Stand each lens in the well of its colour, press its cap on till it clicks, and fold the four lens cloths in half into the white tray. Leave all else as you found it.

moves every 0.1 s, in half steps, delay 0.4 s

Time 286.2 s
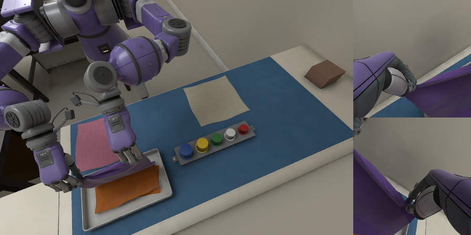C557 R413624277505599486534486407000t517542623i522557626m504555626r488550621e332580336 L455613291505599487466514593000t514447621i521436625m504435624r488438622e492580379

R510534471 L510532471
R510534471 L510534471
R510534471 L512536472
R510532471 L511534474
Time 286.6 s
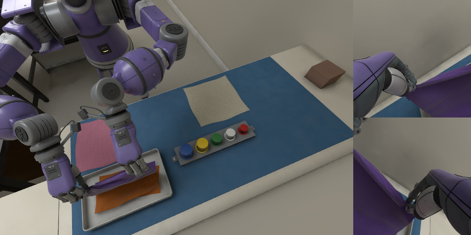C557 R416631271505599487534486407000t517542623i522557626m504555626r488550621e336583335 L457620285505599487466514593000t514447621i521436625m504435624r488438622e490583377

R509534473 L512534472
R509536473 L512534472
R511534474 L511534474
R510532476 L510530476
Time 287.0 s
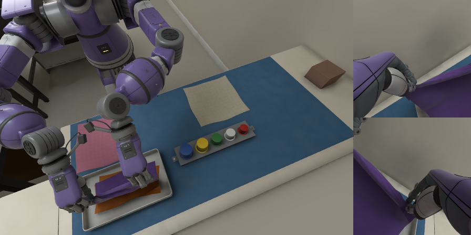C557 R418638265505599486534486407000t517542623i522557626m504555626r488550621e342586334 L459627279505599487466514593000t514447621i521436625m504435624r488438622e486585375

R506526479 L508524479
R504520484 L505520485
R505516487 L506516488
R505514491 L505512491
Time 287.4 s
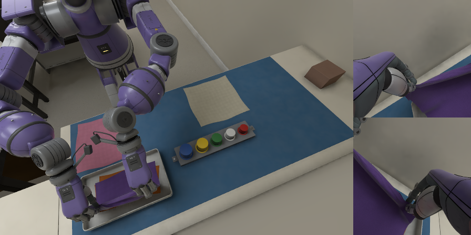C557 R420645259505599487534486407000t517542623i522557626m504555626r488550621e348589333 L461634274505599487466514593000t514447621i521436625m504435624r488438622e481588373

R504510493 L504508493
hold
hold
hold
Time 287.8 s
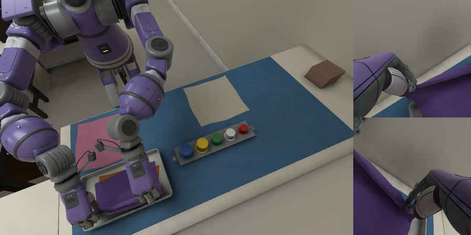C557 R421649256505599486534485407000t517542623i522557626m504555626r488550621e353592333 L463638270505599487466514593000t514447621i521436625m504435624r488438622e477590372

hold
R498500499
hold
hold
hold
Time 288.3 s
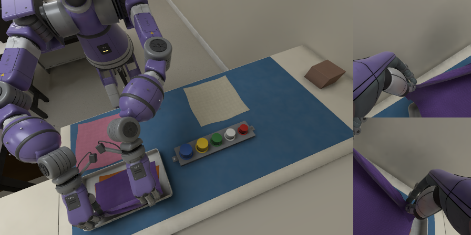C557 R421650256505599486534485407000t517542623i522557626m504555626r488550621e354592333 L463639270505599486466515593000t514447621i521436625m504435624r488438622e475590371

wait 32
R499500502 L500500504
R498500504 L498502508
R499502506 L496502512
R498502508502500501500 L495502515502500501500
R497502510 L494504520
R496500512502500501500 L493506523502500501500
R495502513502500501500 L491508527502500501500e522500509
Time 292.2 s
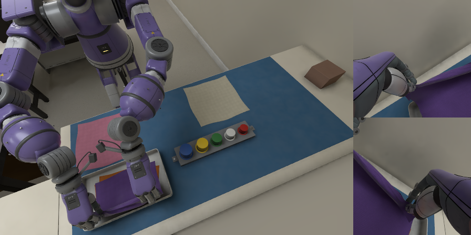C557 R421650256505599486534485407000t517542623i522557626m504555626r488550621e354592333 L462639271505599486466515593000t514447621i521436625m504435624r488438622e476591372

R495502515504500502500 L489510530504500502500
R496504516 L489512530
R496504516502500501500 L489514530504500500500
R494504517504500502500 L490516529504500500500
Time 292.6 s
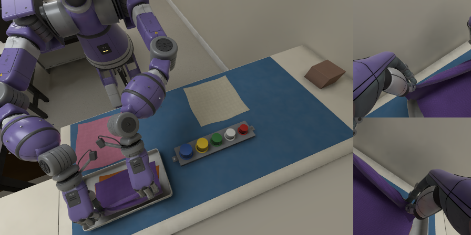C557 R421651258505599487534486407000t517542623i522557626m504555626r488550621e352592333 L461640275505599487466514593000t514447621i521436625m504435624r488438622e480592373

R492504516 L488516528504500502500
R494504517504500500500 L488520528504500502500
R495506518 L491520527
R494506517504500502500 L489522526504500502500
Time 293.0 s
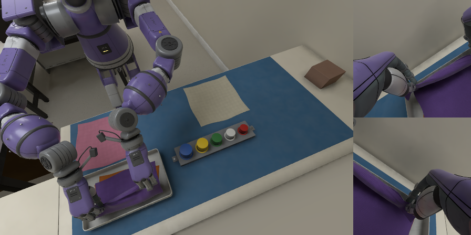C557 R420651261504599489534488407000t517542623i522557626m504555626r488550621e350592334 L459642281505599489466512593000t514447621i521436625m504435624r488438622e484593376

R493506519 L489522526504500502500
R493506519502500501500 L492524525504500502500
R493508519502500501500 L492526525
R494510517504500502500 L492528521504500502500e506508505
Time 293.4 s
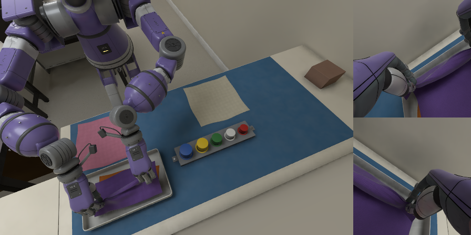C557 R418652265504600491534491406000t517542623i522557626m504555626r488550621e347592334 L457646287504600491466510593000t514447621i521436625m504435624r488438622e487595378

R495512513e493498501 L494528517
R498514508504500500500 L496526512
R500512500 L497524505502500501500
R500516500 L498522504
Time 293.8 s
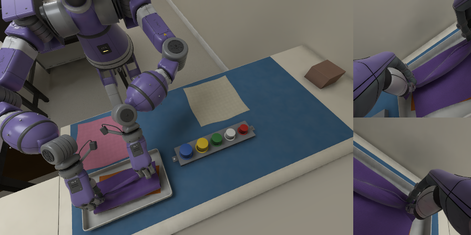C557 R417654269502600493534492406000t517542623i522557626m504555626r488550621e344593335 L455651292503600493466508594000t514447621i521436625m504435624r488438622e489598381

R500514500 L499516502
R500512500 L500512500
R500508500502500501500 L500510500502500501500
hold
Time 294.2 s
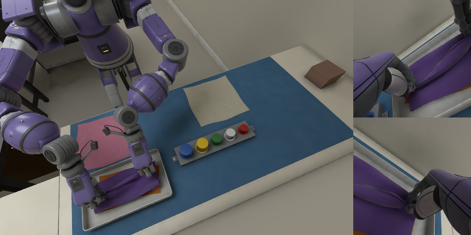C557 R416657270502600495534495406000t517542623i522557626m504555626r488550621e344593335 L454657294502600495465506594000t514447621i521436625m504435624r488438622e489600381

hold
hold
R499498502
L499498502
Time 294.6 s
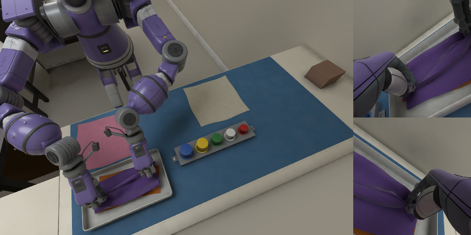C557 R416659271502600496534496406000t517542623i522557626m504555626r488550621e344594335 L454659295502600496465505594000t514447621i521436625m504435624r488438622e489602381

R497496505 L498498504
R498496508 L500496504
R497496510 L499496506503500499500
R496496512502500501500 L499498506
R493498514 L496498507
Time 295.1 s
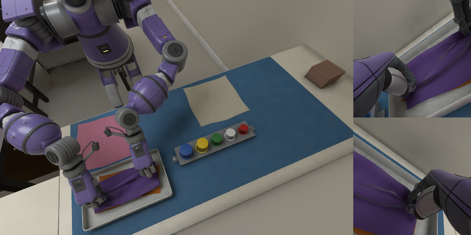C557 R416659271502600496534496406000t517542623i522557626m504555626r488550621e344594335 L454659295502600496465505594000t514447621i521436625m504435624r488438622e489602381

R493498519502500501500 L495498509502500501500
R492500521502500501500 L495500509
R492502521504500502500 L497502510502500501500
R494506517 L498504508502500501500
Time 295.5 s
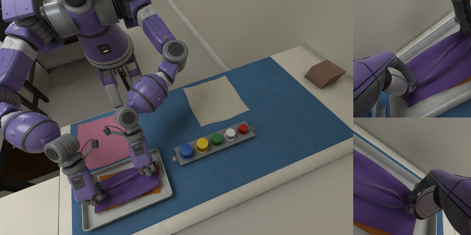C557 R415658273501600496534496406000t517542623i522557626m504555626r488550621e342593335 L454659296502600497465504594000t514447621i521436625m504435624r488438622e489601382

R497508510 L498504504502500501500
R500510500502498501500 L501508498502500501500
R502512492 L501512494502500501500
R505512489503500499500 L503510490502500501500
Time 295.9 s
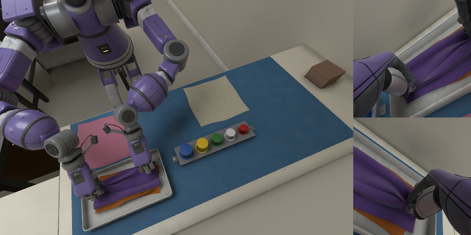C557 R414658277501600498534498406000t517542623i522557626m504555626r488550621e340593335 L453659298501600498465503594000t514447621i521436625m504435624r488438622e490601382

R504510488 L503506490502500501500
R504506488502500501500 L505502491
R505502491 L504502493
R504500493 L503502495
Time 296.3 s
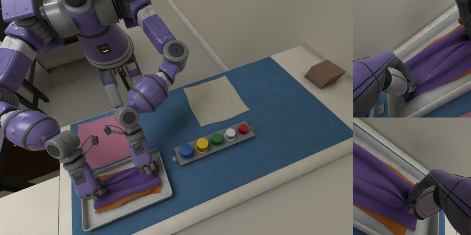C557 R414660277500600499535499406000t517542623i522557626m504555625r488550621e340594336 L453661298501600499465501594000t514447621i521436625m504435624r488438622e489602382

L502502496
R499500497
hold
hold
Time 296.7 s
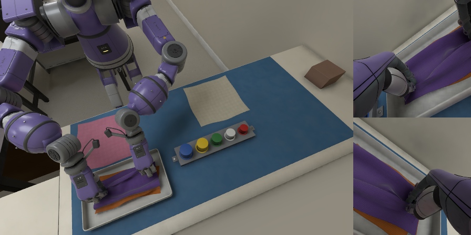C557 R415661275500600500535500406000t517542623i522557626m504555625r488550621e342594335 L454661296500600500465500594000t514447621i521436625m504435624r488438622e488602381

hold
Rt501517493i498487495m501494497r500502501 Lt502495498i500508498
R500500500t499502498i499498498m500504499r499510501 L500498500t502507501i500503499m500499501r500497500
Rt498485501i499510500m500514500r500518501 Lt501521503i500498500m500498501r500495500
Rt498479502i499515500m500515500r500521500 Lt501525503i500496501r500495500
Rt499479502i500515500m500513500r501513499 Lt500520502i500495501m500499501
Rt500489501i500507500r500507499
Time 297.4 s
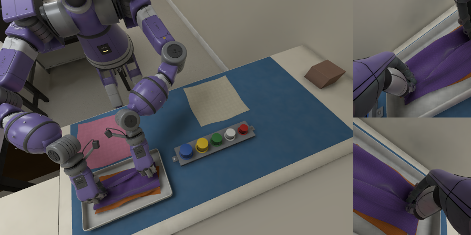C557 R415661275500600500535500406000t517542623i522557626m504555626r488551622e343594335 L454661296500600500465500594000t514448621i521436625m504435624r488438622e488602381

Rt500497500 Lt500503500
Rr500501500
R500498500
L500498500
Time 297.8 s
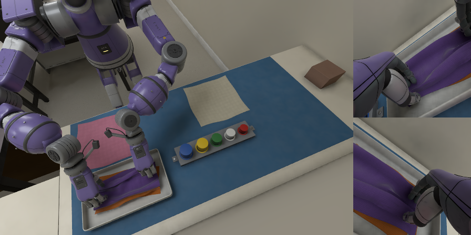C557 R415661275500600500535500406034t515523624i521572625m504571625r488572622e343594335 L454661296500600500465500594024t515472625i521433626m504433625r488433622e488602381

R500498500
hold
hold
hold
hold
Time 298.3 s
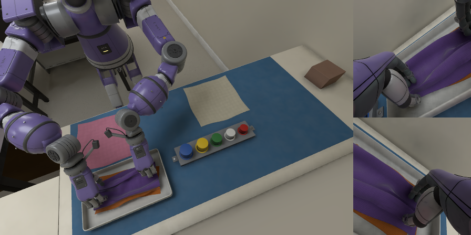C557 R415661275500600500535500406036t515521624i521572625m504573625r488573621e343594335 L454661296500600500465500594026t515474624i521433625m504433625r488433622e488602381

hold
R500492500t500494500i500506500m500505500r500505500 L500492500t500505500i500495500m500495500r500494500
R500482500t500489500i500511500m500511500r500511500 L500484500t500511500i500489500m500489500r500489500
R500468500t500484500i500516500m500516500r500516500 L500472500500502500500t500516500i500485500m500485500r500484500
R500462500500502500500 L498466499t500518500i500483500m500483500r500483500
R496452503 L497456501e509474496
R492444512500502500500 L495450506e511470497
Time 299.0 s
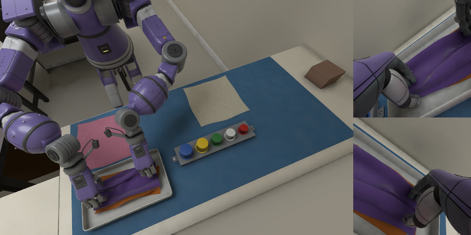C557 R415660275500600500535500406042t515519624i521575625m504575625r488576622e343594335 L454660296500600500465500594031t515476624i521430626m504430625r488429622e488602381

R477448531 L485448521500502500500
R464458549500502500500 L470454536
R453478561 L459472549500502500500
R449492564502502501500 L455486553500502500500
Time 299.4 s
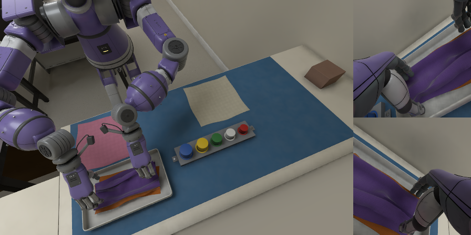C557 R414651275500600500534500406069t515505624i521589625m504589625r488590622e341591335 L453652296500600500466501594068t515495625i521412626m504412626r488411622e489599381

R448502566502502501500 L454498555
R450502567502502501500 L453500557501502498500e502500501
R449502568502502501500 L452502559501504498500
R448502566502502501500 L453500557
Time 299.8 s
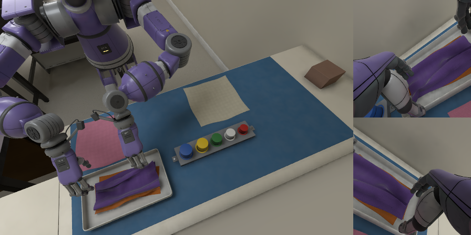C557 R407644285500600499532499405070t515505624i521589625m504590625r488590622e330586337 L447644304500600499468501595070t515496624i521411626m504411625r488410622e492595382

R448506566502502501500 L453506557502502501500
R448510566500502500500 L453510557502502501500
R451518565500502500500 L454518555
R454524564502502501500e454496537 L457524554500502500500e486518497
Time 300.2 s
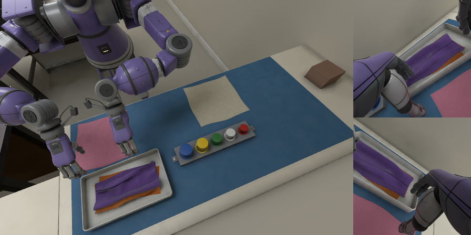C557 R396644299500600499531499405070t515505624i521589625m504590625r488590622e317586343 L438644316501600499469502595070t515496624i521411626m504411625r488410622e493596382

R458526555502502501500e463496533 L462526548500504500500
R466524545 L467524539
R472522537503502499500 L473522531
R477518531 L480518526
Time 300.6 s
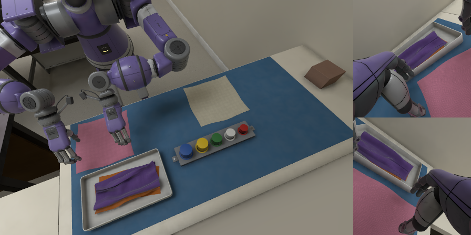C557 R386646313500600499529499404070t515505624i521589625m504590625r488590622e306586351 L428647328501600499470501595070t515496624i521411626m504411625r488410622e491600382

R485512521500502500500 L486514518
R488510514 L490508511
L495504504
hold
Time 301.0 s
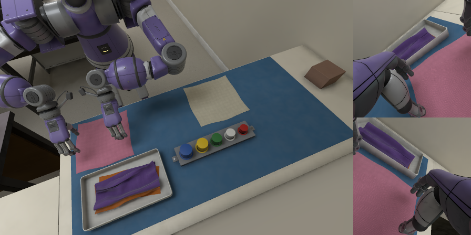C557 R379651322500600500528500404070t515505624i521589625m504590625r488590622e299586357 L422651336501600499472502596070t515496624i521411626m504411625r488410622e488604382

hold
L500500500
R500502500
R500508500 L500506500
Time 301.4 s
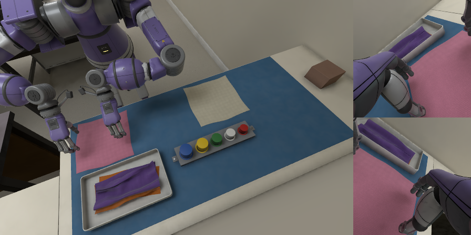C557 R377653325500600499528499404070t515505624i521589625m504590625r488590622e297586360 L420653338501600499472501596070t515496624i521411626m504411625r488410622e487606382

R500516500 L500514500
R500524500 L500526500
R500530500 L500532500
R500532500 L500534500e498510504
R500532500 L500530500
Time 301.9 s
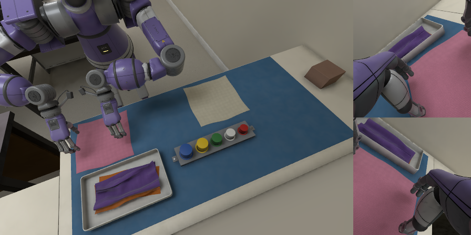C557 R377654325500600499528499404070t515505624i521589625m504590625r488590622e297586360 L420654338501600499472501596070t515496624i521411626m504411625r488410622e487606382

R500524500 L500524500
R500516500 L500516500
R500508500500498500500 L500508500
hold
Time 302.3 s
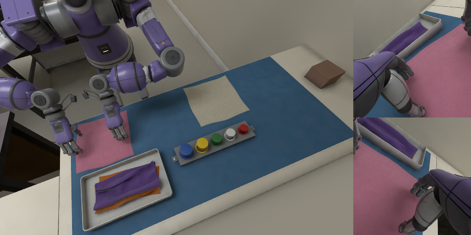C557 R377659325500600500528500404070t515505624i521589625m504590625r488590622e298589359 L420659338501600499472501596070t515496624i521411626m504411625r488410622e486609383

hold
hold
R500502500 L500502500
R500504500 L500504500
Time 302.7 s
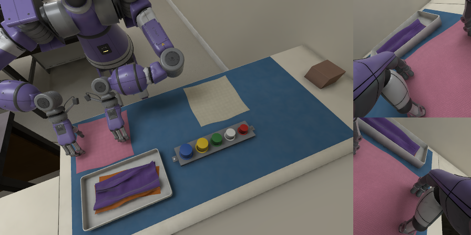C557 R378663325500600500528500404070t515505624i521589625m504590625r488590622e299590359 L420663338501600499472501596070t515496624i521411626m504411625r488410622e486610384

R500506500 L500508500
R500506500 L500508500
R500508500 L500508500
R500508500 L500506500
R500508500 L502508501t500499500
hold
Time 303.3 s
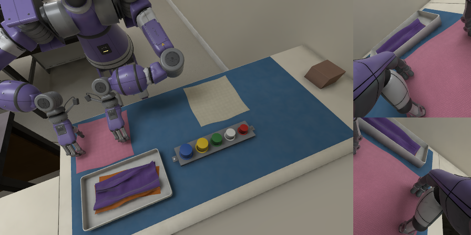C557 R377663325500600500528500404070t515505624i521589625m504590625r488590622e299590359 L420663338501600499472501596070t515496624i521411626m504411625r488410622e486611384

Rm500500501 Lm501499500
L500506500
hold
hold
Rt500506500i500495500m501495500r500495500 Lt500494500i500504500m500505500r500504500
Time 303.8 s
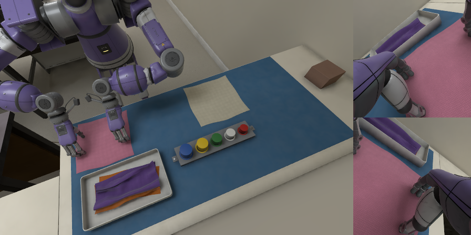C557 R378664325500600499528499404070t515504624i521589625m504589625r488590622e299591359 L420664338501600499472501596070t515496624i521411626m504411625r488410622e486611384

R498506499 L500506500502500501500t500495500
R498506499502500501500i500495500r500495500 Li500504500r500504500
Rt500506500i500495500m500499500r500495500 Lt500494500i500504500m500505500r500504500
Rt500506500i500495500r500495500 L501508503503502499500i500505500r500505500
R499506502t500506500i500495500r500495500 Lm500505500
Rt500506500i500495500r500495500 L501506503t500494500i500505500r500505500
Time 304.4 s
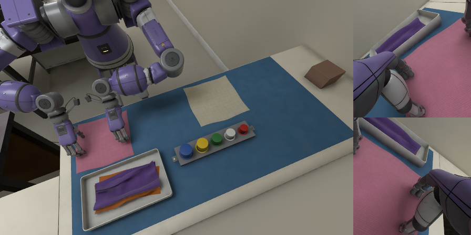C557 R378664325500600499528499404067t515505624i521585625m504589625r488586622e299591359 L420664338500600499471501596066t515494624i521414626m504412625r488414622e486611384

Rr500495500 L501506503502500501500r500505500
Rt500506500i500495500r500495500 L499508502t500495500m500505500r500505500
Rr500495500 Lt500495500i500505500m500505500r500506500
Rt501506500i500495500r500495500 Lr500506500
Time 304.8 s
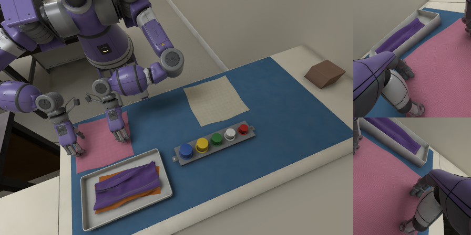C557 R378664325500600499529499404063t515507624i521582626m504589625r488580622e299591359 L421664337501600499472501596063t515492624i521416625m504413625r488419622e486611384

Rr500495500 Lm500505500r500506500
Rr500495500 L500506504t500495500m500505500r500506500
Rt500506500r500495500 Li500505500r500506500
Rr500495500 Lt500495500m500505500r500506500
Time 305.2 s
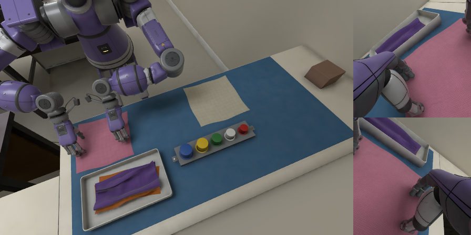C557 R378664325500600499529499404061t514509624i521581626m504589625r488574622e299591359 L421664337500600499472501596059t515490624i521417626m504415625r488424622e486611384

Rr500495500 L499508502t500495500i500505500m500505500r500506500
Ri500500499r500495500 Lt500495500m500505500r500506500
Rt501506500r500495500 Lt500494500i500505500m500505500r500506499
Rr500495500 Li500505500m500505500r500506499
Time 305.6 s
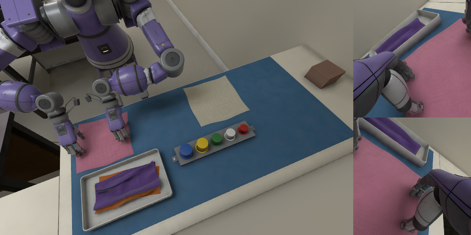C557 R378664325500600499529499404059t515511624i521581626m504589625r488567622e299591359 L421664337500600499472501596054t515488624i521419626m504417625r488433622e486611384

Rm500499500r500495500 Li500505500m500505500r500506500
Rt500506500r500495500 L501506503t501494500i500506500m500505500
Rr500495500 Lt501494500m500505500r500505500
Rt501502500i500500501m500500501r500498500 Lt500494500i500506500m500505500r500505500
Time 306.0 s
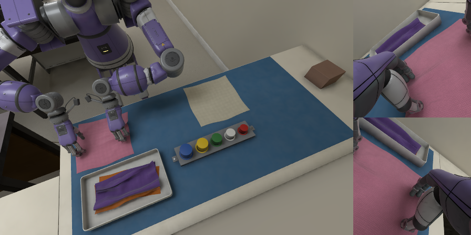C557 R378664325500600500529500404058t514512624i521580625m504589625r488562622e299591359 L420664337500600499472501596052t515486625i521420626m504419625r488440622e486611384

Rt501506500i500497501m500498501r500524500 L499508502t500494500i500507500m500506500r500505500
Rt501511499i500494500m500497500 Lt500493499i500508499r500505500
Rt501513499i500493499m500496500 Lt500493499i500508499m500506499
Rt501513499m500496500r500505499 L500508504t500493499i500504499m500506499
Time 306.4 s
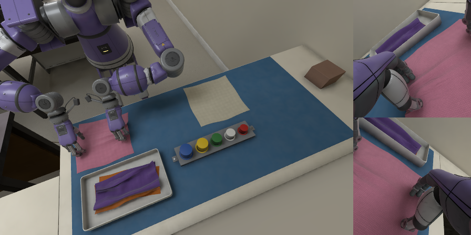C557 R378664325500600500529500404058t514512624i521581625m504590625r488556622e299591359 L421664337500600499472501596045t515482625i521423626m504422626r488446622e486611384

Rt501512499i500495500m501494500r500499500 Lt500495500m500501500
R498504499i500497500r500497500
Rt501509499i500497500m500493500r500497500 Lt500496500i500501500
R500506500t500508499i500496500m500494500r500497500 Lt500495500
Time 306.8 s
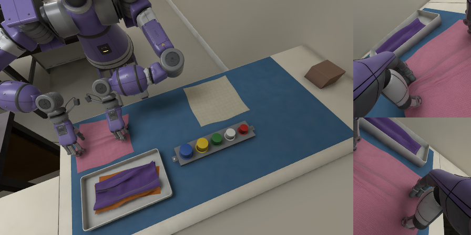C557 R378664325500600500529500404050t515517624i521575625m504589625r488579622e299591359 L421664337500600499472501596034t515476624i521427626m504426625r488452622e486611384

Rt500505499m500494500r500497500 Lt500495500
R499506502t500504499i500496500m500493500r500497500 Lt500494500
R499508502t500504499i500497499m500492499r500497500 Lt500493500
Ri500497499r500497500 Lt500496499m500501500r499493501
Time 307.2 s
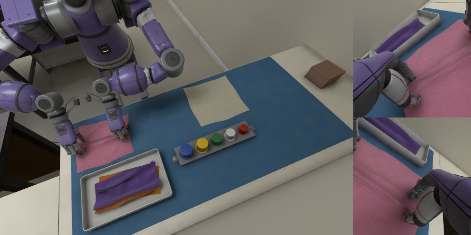C557 R378664325500600500529500404036t516527623i521571625m504586625r488576622e299591359 L420664338500600499472501596031t515473624i521426626m504428625r488453622e486611384

Lt500492498i500506499m500503500r500481500
Rm500493500 L501506498t501487496i500509498m500505499
Rt500502500i500499500r500499500 Lt501488496
hold
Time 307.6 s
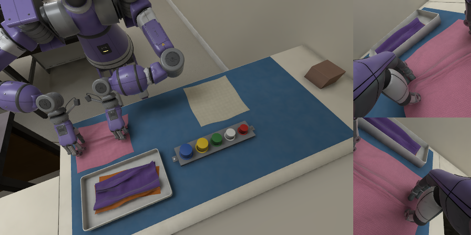C557 R378664324500600499529499404029t516531623i521567625m504584625r488573622e299591359 L420664338500600500472500596030t515471625i521425626m504427625r488453622e486611384

R498508504i500499500r500499500 Lt500497499
Rt500501500i500499500m500493500r500499500
Rt500501500i500499500r500499500
Ri500499500r500499500
